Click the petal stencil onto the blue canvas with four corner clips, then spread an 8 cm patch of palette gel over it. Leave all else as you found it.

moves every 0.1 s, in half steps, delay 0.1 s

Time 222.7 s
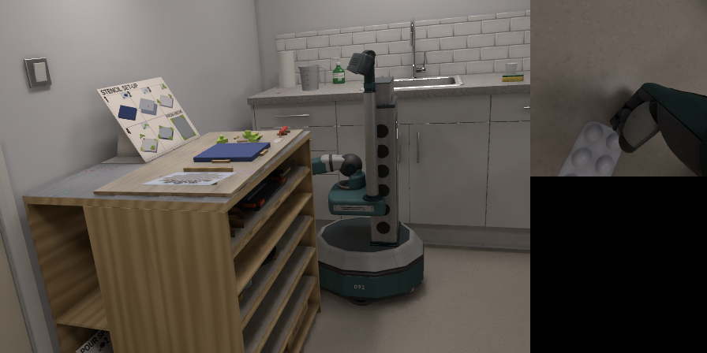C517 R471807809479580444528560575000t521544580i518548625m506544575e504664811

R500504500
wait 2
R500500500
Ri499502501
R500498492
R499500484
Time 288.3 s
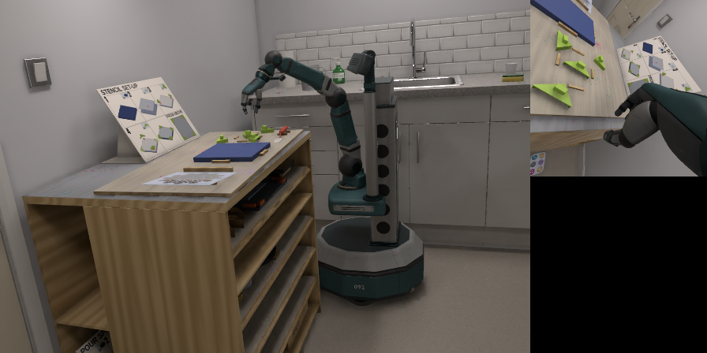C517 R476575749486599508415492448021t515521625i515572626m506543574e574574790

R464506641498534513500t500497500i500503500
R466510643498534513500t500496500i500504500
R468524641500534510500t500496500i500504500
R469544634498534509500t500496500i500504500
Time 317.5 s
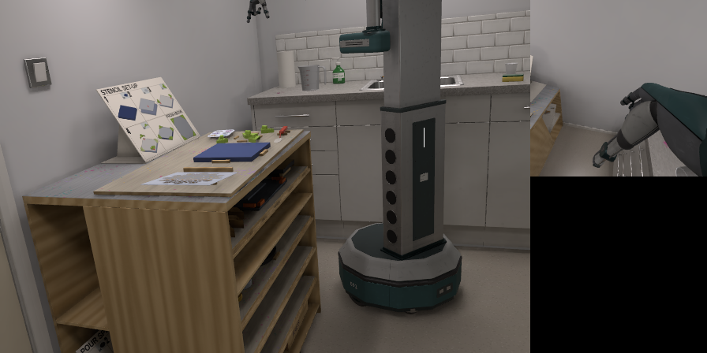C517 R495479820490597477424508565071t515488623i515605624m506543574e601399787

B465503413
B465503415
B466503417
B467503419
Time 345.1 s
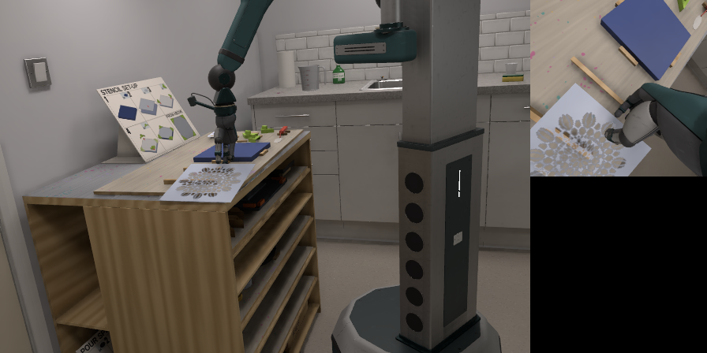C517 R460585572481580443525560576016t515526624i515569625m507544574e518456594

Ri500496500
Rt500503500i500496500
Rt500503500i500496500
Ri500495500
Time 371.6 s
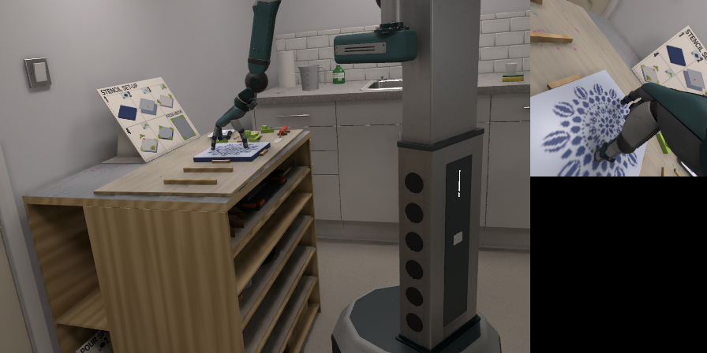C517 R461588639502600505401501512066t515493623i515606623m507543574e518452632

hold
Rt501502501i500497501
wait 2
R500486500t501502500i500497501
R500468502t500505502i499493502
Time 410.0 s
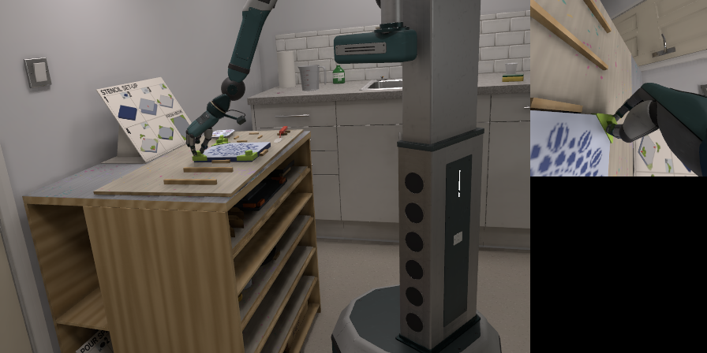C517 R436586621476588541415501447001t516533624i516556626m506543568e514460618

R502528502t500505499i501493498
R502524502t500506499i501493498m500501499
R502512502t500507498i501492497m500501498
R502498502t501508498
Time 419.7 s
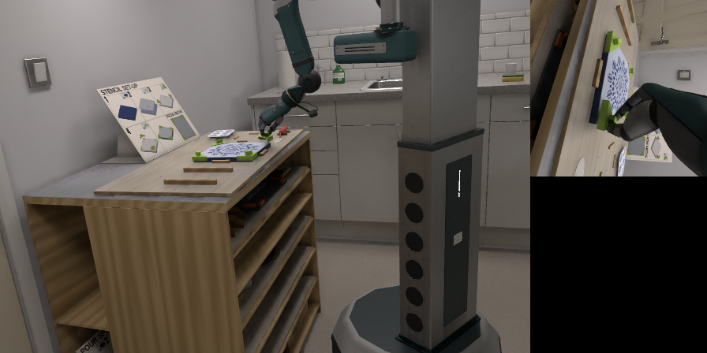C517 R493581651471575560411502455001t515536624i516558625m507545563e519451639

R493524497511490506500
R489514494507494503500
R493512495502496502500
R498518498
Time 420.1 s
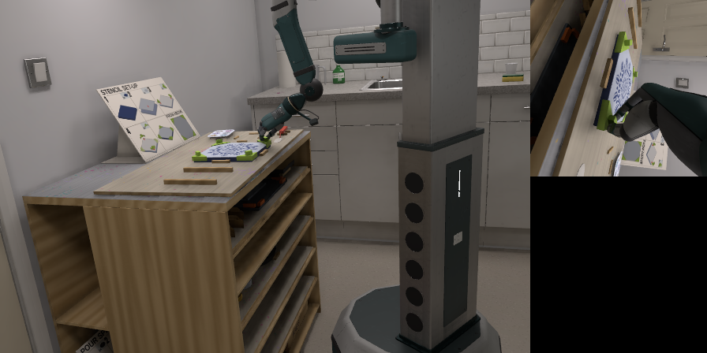C517 R491586650465569563413502450001t515535624i516558625m507545563e517459638

R498524500
R500528498
hold
R500524500
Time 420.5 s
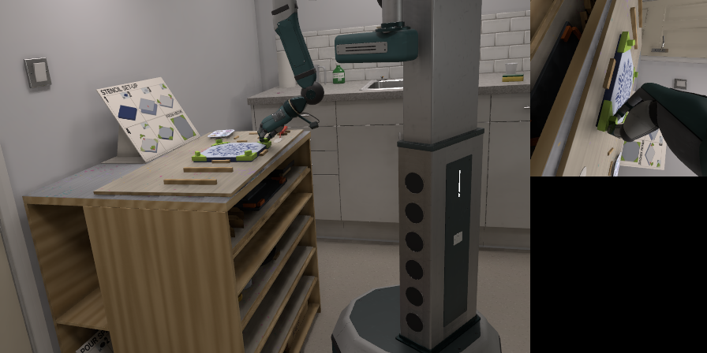C517 R491587650463568564414500450001t514534624i516557625m507545563e516462638

R502512500
R502498502
R502492502499500496500
R502492500
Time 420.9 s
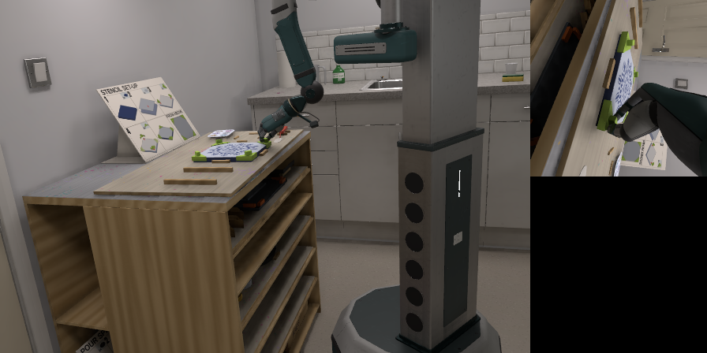C517 R491587650464569564413501450001t515535624i516557625m507545563e516461638

Rt500507498i501494498
R500496500
hold
hold
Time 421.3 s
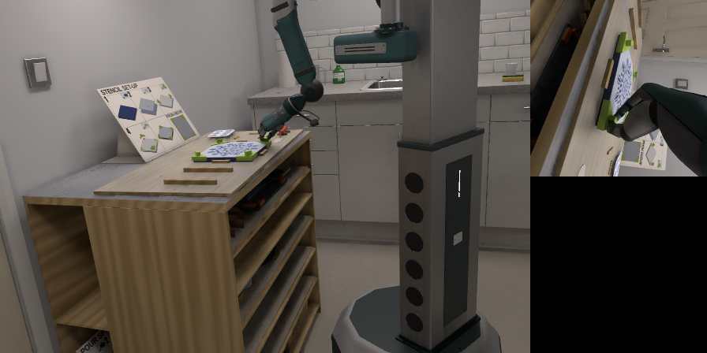C517 R491586650465569563413502450001t515535624i516558625m507545563e516460638

hold
R500504500i501493498
R500506500t500506498i501495498
Rt500502500i500498500
R500502500t500499500i500501500
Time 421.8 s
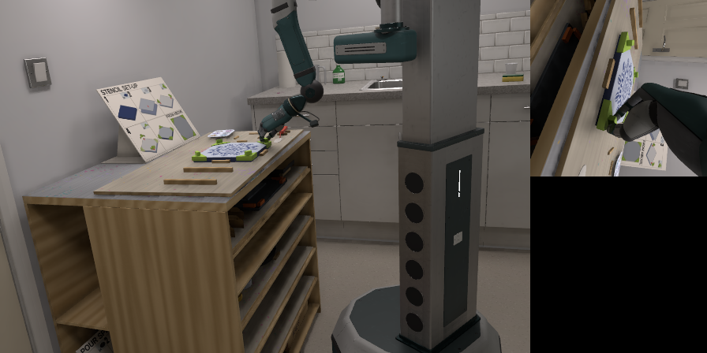C517 R491586650465569563413502450001t515535624i516558625m507545563e516460638

Rt500497500i499503500
Rt500495500i499505500
Rt500492500i499509500m500500502
Rt500494500i499506500m500499507
Rt500497500i500504500m500499505
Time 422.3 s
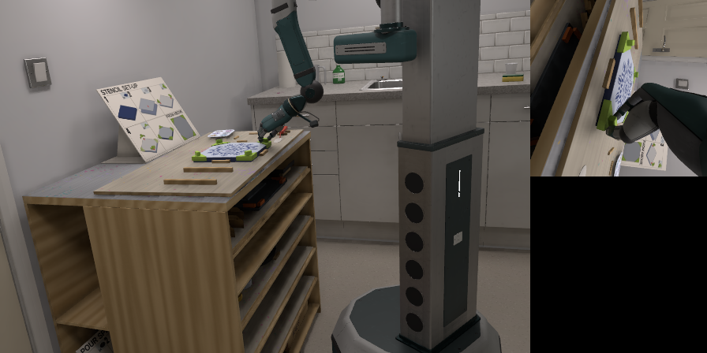C517 R491587650465569563413502450009t515529625i515563625m507545563e516460638

hold
Rm500499504
R500494500
R502464500
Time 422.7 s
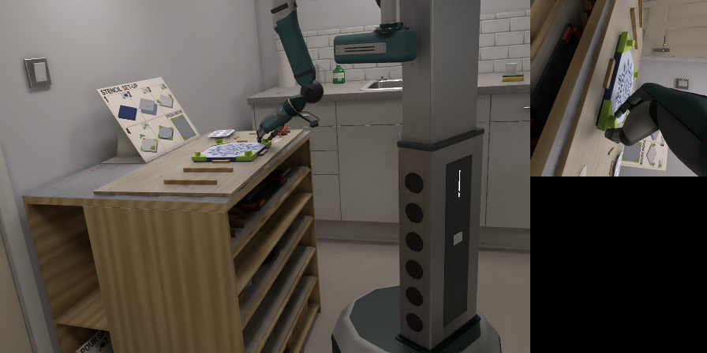C517 R491587650465569563413502450013t515526625i515567625m507543570e516460638

R502436502m499500502
R500446502
R500476502m500501502
hold
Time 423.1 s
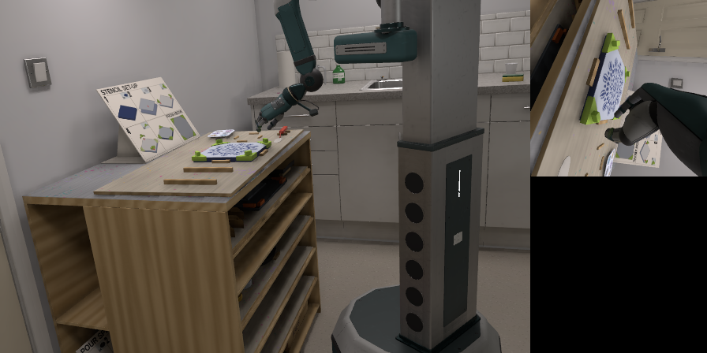C517 R492577650465569564413502450013t515526625i515567625m506542573e519451637

hold
R500498500
hold
R500500500
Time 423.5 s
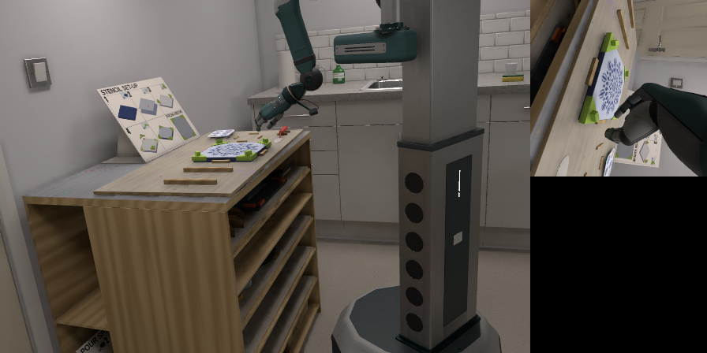C517 R491576650465569564413502450014t515526625i515567625m507543574e519450637

Rt500496500i500505501m499500504
Rt500485502i501515502m499504521
Rt500472501i505529501m498524542
Rt501470499i505531498m499554545
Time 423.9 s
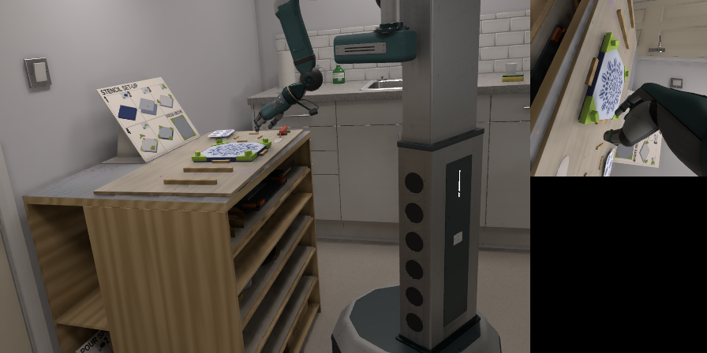C517 R491577650465569564413502450037t514513627i516583628m505547596e519450637

Rt501475496i506523496m500553529
Ri505511498m502540510
Rt500493498i503505499m502519501
hold
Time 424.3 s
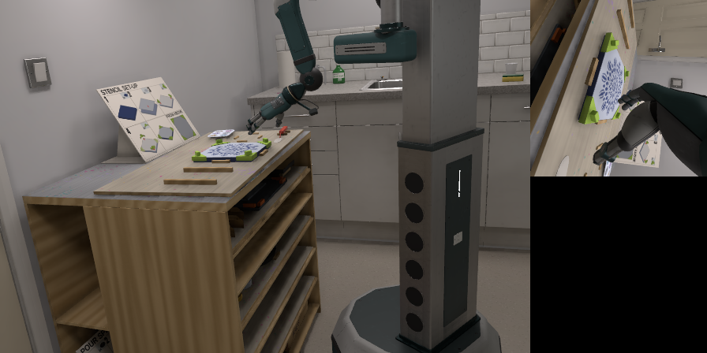C517 R491577650465569564413502450096t515489623i523605624m506601626e519450637

hold
hold
hold
R512500542491516498500t500512501i500490501m500493499
R522502585485534495500t500517501i500485501m500488499
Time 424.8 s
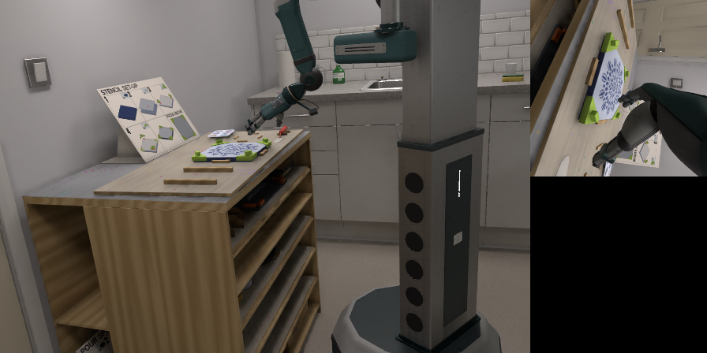C517 R492577651465569564413502451096t515488623i523606624m506606626e519450637

R529502609480542494500t500515501i501486501
R531502608480542494500t500513500i501488500m500488500
R530500606481542496500t500514500i500488500m500487500
R531500608481542497500t500513500i500489500m500488500
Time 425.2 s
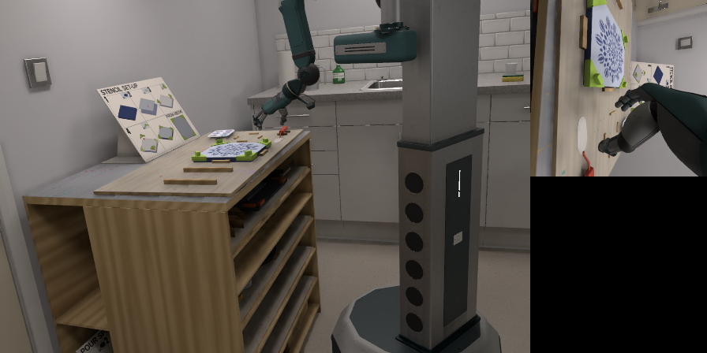C517 R498578672487579560402500478067t515507624i524588626m506591625e526446651

R532502612481542497500t500512500i500488500m500488500
R532502612481540497500t500509500i500489500m500488500
R531502608484538499500t500502500i500495500m500489500
R529500598486534501500t500502500i500496500m500495500
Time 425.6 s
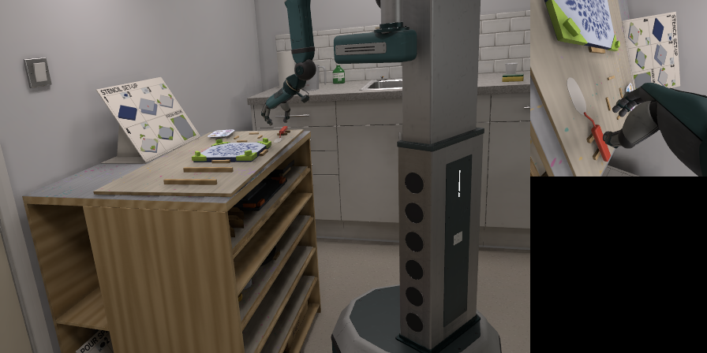C517 R505578694505587550400501508038t515521624i524573626m506576625e535443664

R521500567490524500500t500498500i500499500m500501500
R512500530t500504500i500496500m500500499
Rt500502500i500499500m500498500
Rt500503499i500498499m500498500
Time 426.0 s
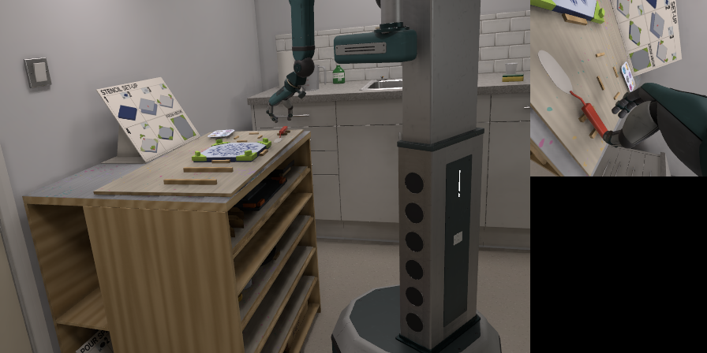C517 R509579705511589543402502522035t515522624i524570626m506573625e541442671

R500500502500500500500t500501500i500501500m500498501
R500500502
R500504500i500501500
R500522498
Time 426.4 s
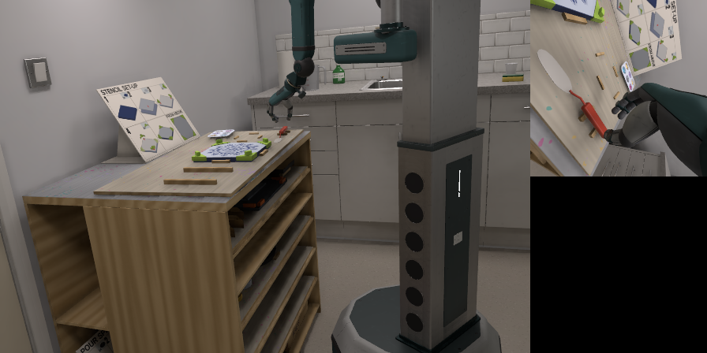C517 R509579706511589543402502522032t515523624i524571625m506571625e541442671

R500540500
R500552500
R500550500t500505500i500496500m500495500
R500532500
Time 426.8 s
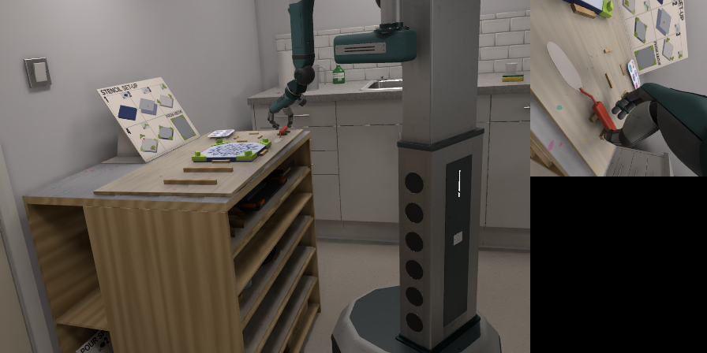C517 R509587705511589543402502522032t515524624i524570625m506570625e539449673

Rt500505500m500495500
Rt500504500i500496500m500495500
Rt500504500i500496500m500495500
Rt500504500i500496500m500495500
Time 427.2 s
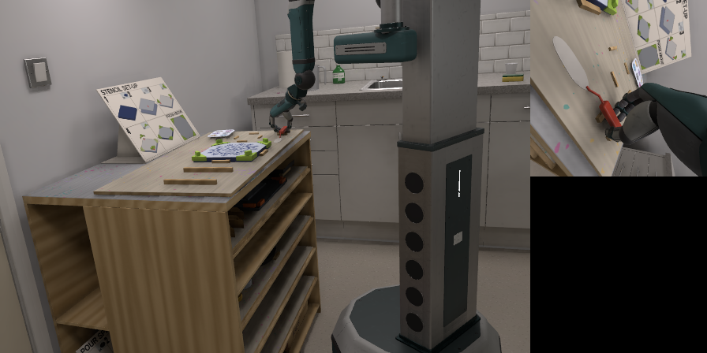C517 R509590706511589543402502522020t516530624i524565625m506564626e538453674

Rt500504500i500496500m500494500
Rt500499500i500496501m500499500
Ri500496500m500500499
Rt500506498i500499499m500496498
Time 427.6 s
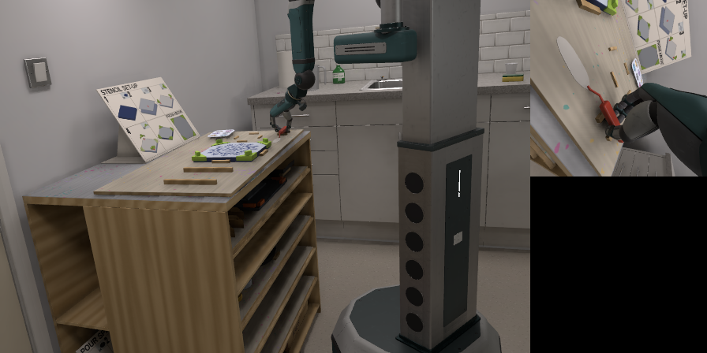C517 R509590706511589543402502522016t516530625i524561626m506561626e538453674

Rt501516496i499497498m500492497
Rt502522493i498494497m499490496
Rt502521493i498492497m499490496
Rm499489495
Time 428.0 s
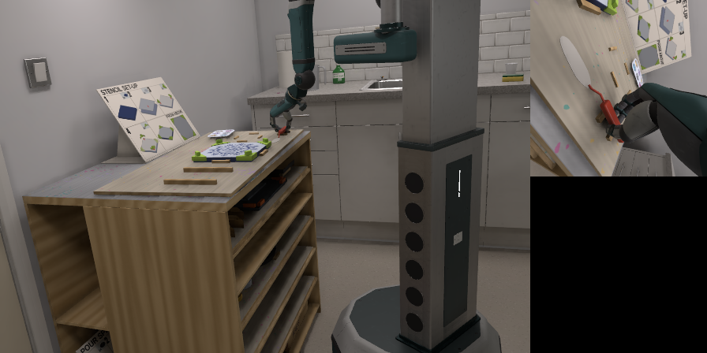C517 R509590706511589543402502522013t516533624i523561625m506560625e538453674

Rt501519493
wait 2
R500462500
R498424500
R483408507506494501500
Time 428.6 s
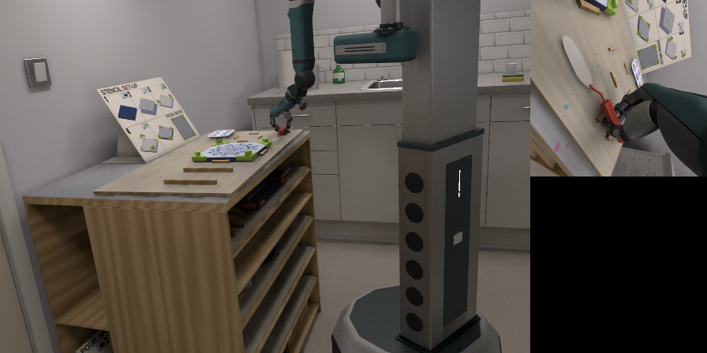C517 R509588706511589543402502522012t516533624i523561625m506560625e539450673

R464418515513488502500
R436442528521482502500
R414464539527476503500
R404478543531474502500
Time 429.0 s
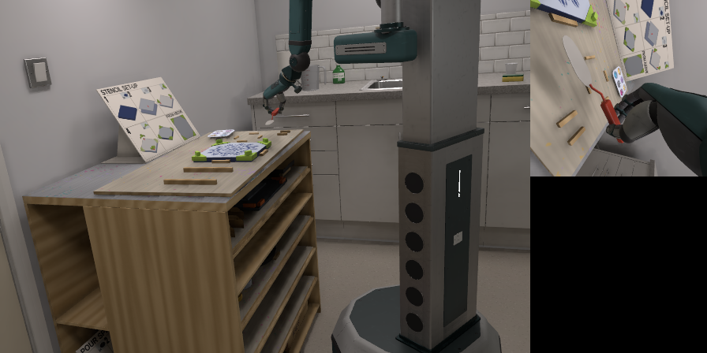C517 R501571709506585552401499514012t516533624i523561625m506560625e542438668

R402478543531476504500
R402478543533478504500
R402478541533478504500
R402480541536480505500
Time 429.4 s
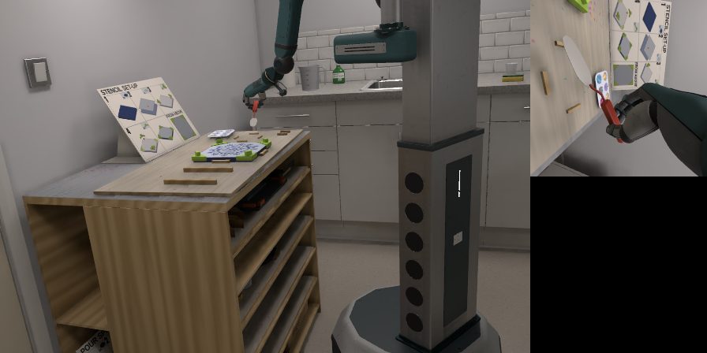C517 R481565719494572570400496496012t516533624i523561625m506560625e537444667

R402478543536482505500
R400478541535482503500
R400480541535484503500t500518494
R404482541536486505500
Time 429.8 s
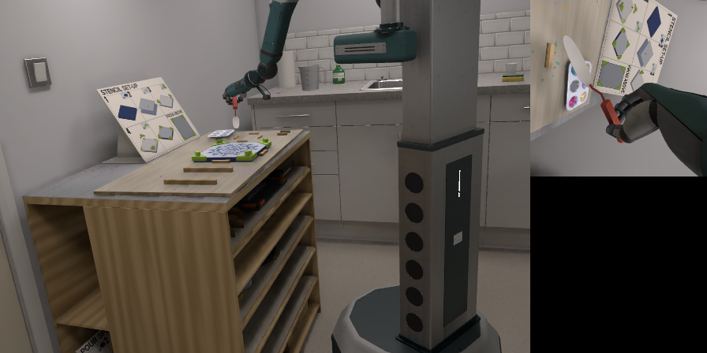C517 R460560729482552583402497481012t516533624i523561625m506560625e532454667

R411482537533488504500
R441488523523492504500
R473494507
hold
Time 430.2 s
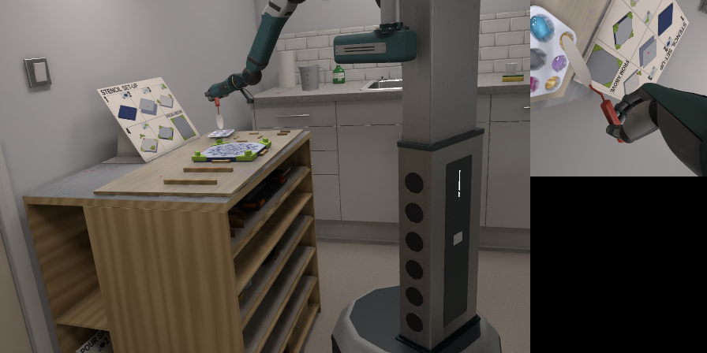C517 R442556738474533591404500473012t516533624i523561625m506560625e528466667

hold
hold
hold
R502512498502498498500
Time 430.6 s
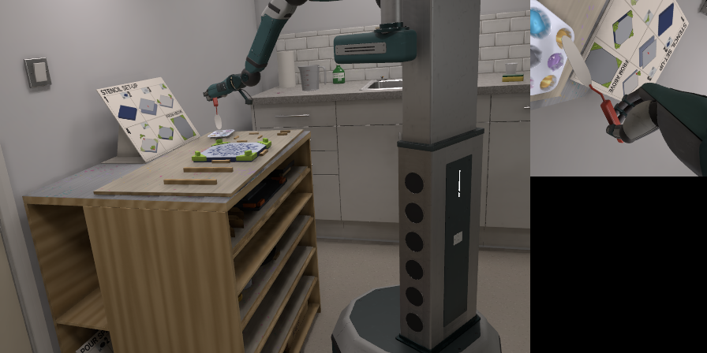C517 R441556737474532591404500472012t516533624i523561625m506560625e528467667

R503524495503498493500
R505530495505498493500
R505528495505498493500
R503528495
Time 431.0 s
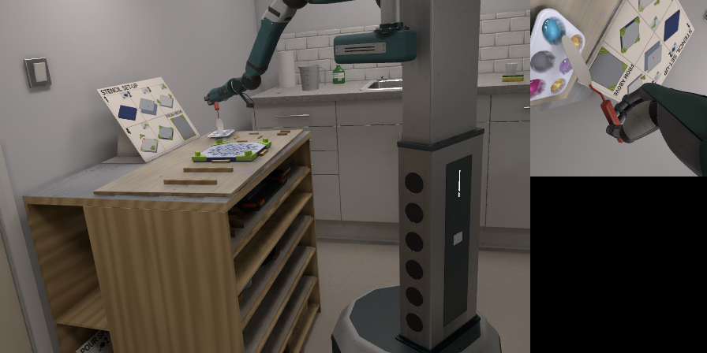C517 R442561737474530592404504471012t516533624i523561625m506560625e528469667

R501524496
R506516497
R508506499
R506500497
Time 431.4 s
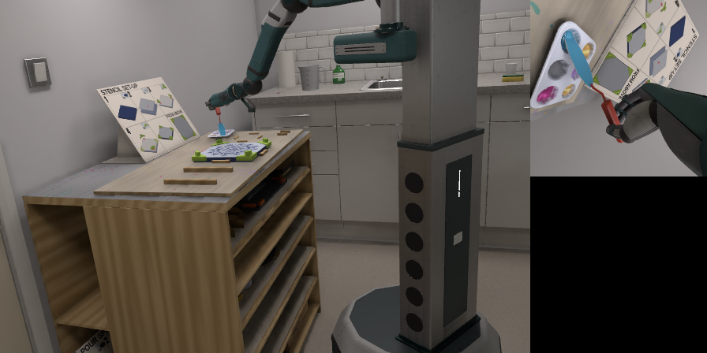C517 R443565736474530592405506471012t516533624i523561625m506560625e527473667

R503498493
R499500492500498500500
R495500493
R491500496
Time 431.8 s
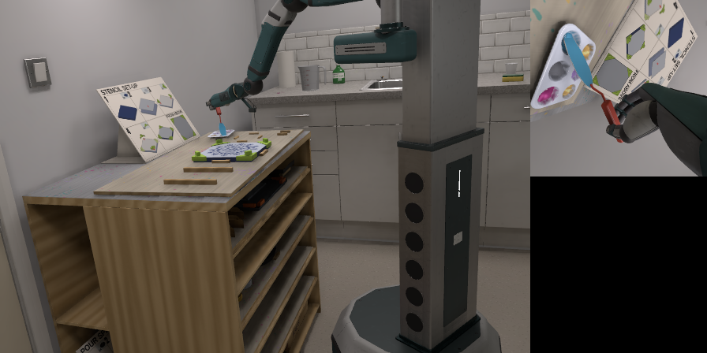C517 R443565735473530592405506470012t515533624i523561625m506560625e527472666

R490500500
R493500505
R497498507
R503488506
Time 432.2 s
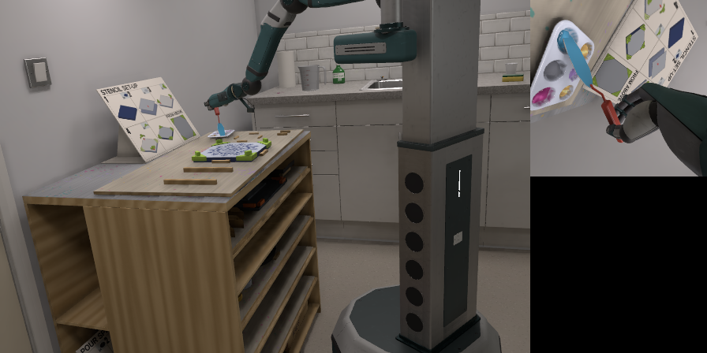C517 R441565735473530591405506470012t515533624i523561625m506560625e527473666

R508476500498502500500
R509454492491502498500
R510440480485502497500
R517460448481500496500
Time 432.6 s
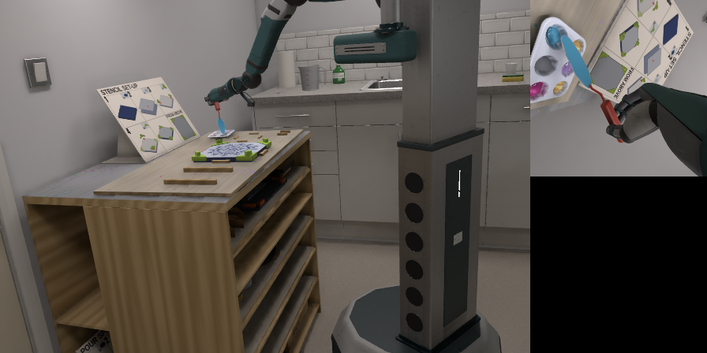C517 R443558734474534590405505471012t515533624i523561625m506560625e528467666

R523492416479496496500
R524510400481494497500
R523514398481494497500
R525514397481494496500t499518494i500493498m499488495
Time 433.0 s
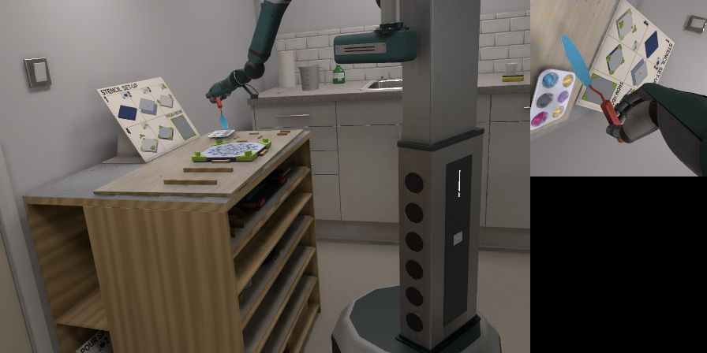C517 R447557716473547584405503467012t515533624i523561625m506560625e528453660

R525514397483494495500
R525514397483494495500
R523514396482494493500
R523514396482492493500
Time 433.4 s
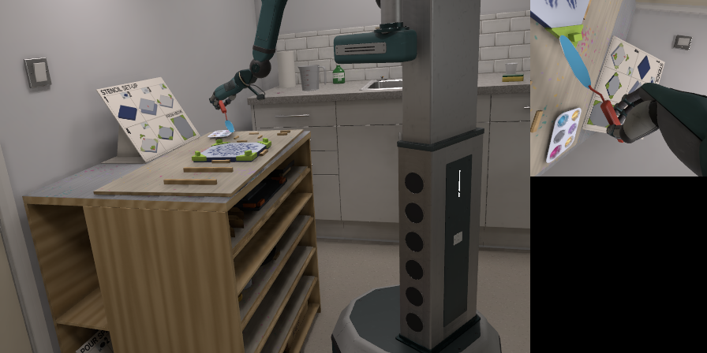C517 R452560695471558576407502463012t515533624i524561625m506560626e527446653

R523514396482492493500
R523514396482492493500
R523516396482492491500
R524524404482494491500
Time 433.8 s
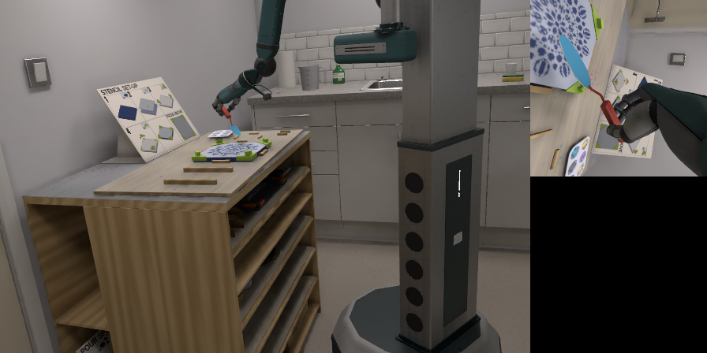C517 R457563673470568567409501458012t515533624i524561625m506560626e525441644

R523536418482496491500
R520550453482504491500
R516560487484510493500
R509544502489508496500
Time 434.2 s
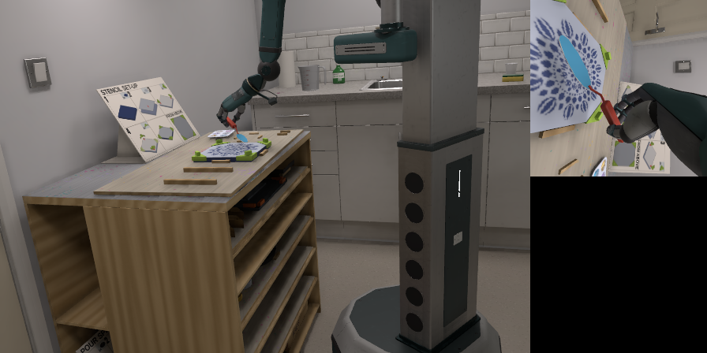C517 R462572659474578558409501458012t515533624i524561625m506560626e523442638

R504520501495504497500
R502504498
hold
Rt501518494m500488494
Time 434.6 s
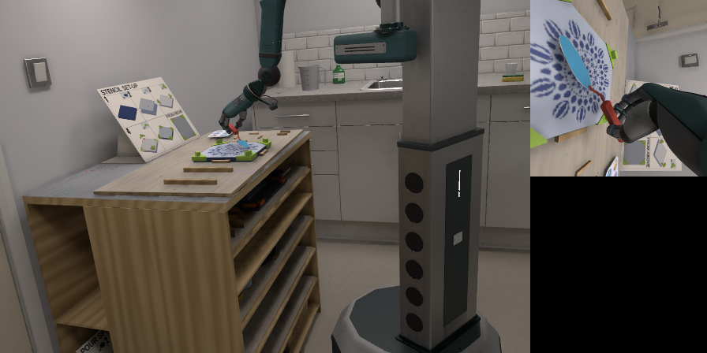C517 R463576659477580555408502460012t515533624i524561625m506560626e521446639

hold
R500502502498502500500
R503512504496504501500
R505524505494506499500
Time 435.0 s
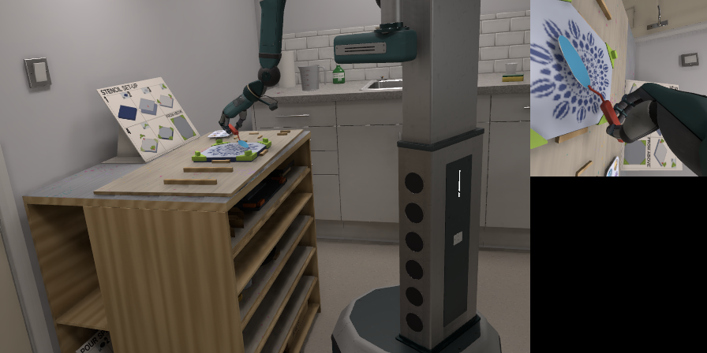C517 R463577659478581555408501461012t515533624i524561625m507560625e521446639

R507532507491508498500
R508530511491508498500
R506518529496510499500
R506508552498512498500
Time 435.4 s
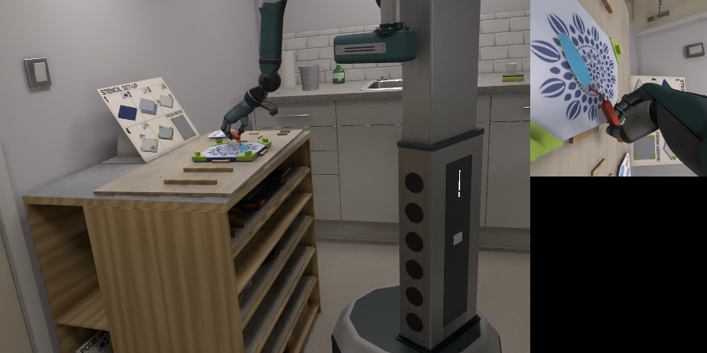C517 R464583661482583552406501466012t515533624i524561625m507560625e520451640

R506500566500514500500
R505498568500512500500
R505498568500512500500
R504500562500512500500
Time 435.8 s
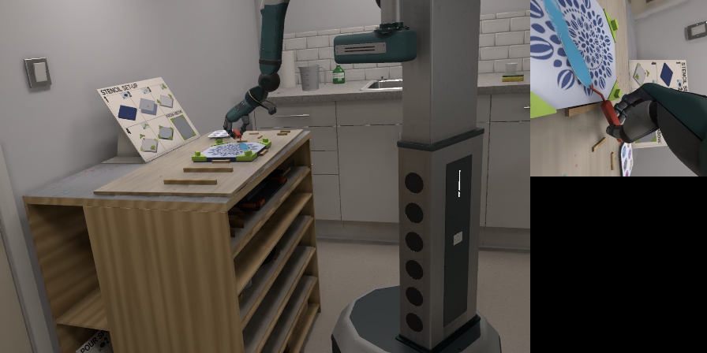C517 R466583674487584553403501475012t515533624i524561625m507560625e522452647

R497500539
R490500510
R489500476500494500500
R492500449502490500500
